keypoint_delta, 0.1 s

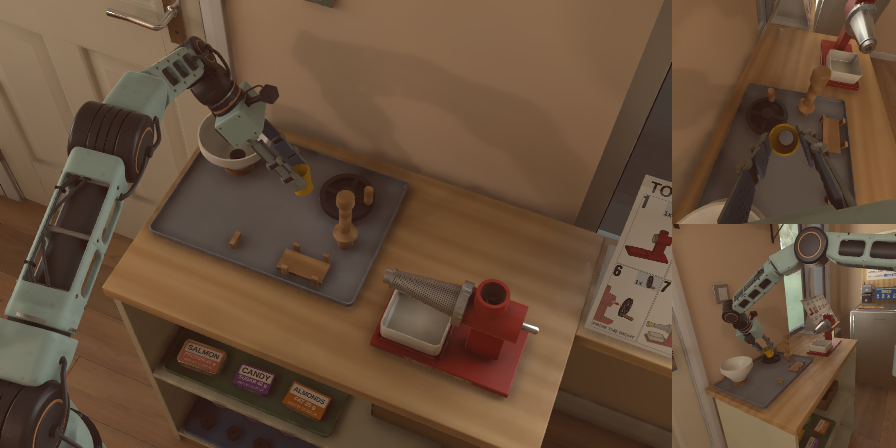R -79 1226 958, 59 78 -20, -3 -23 -97, 44. Base. Camera 1346, 0 83 56, 100 0 0

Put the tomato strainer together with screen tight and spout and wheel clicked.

R487505474522480478524473500
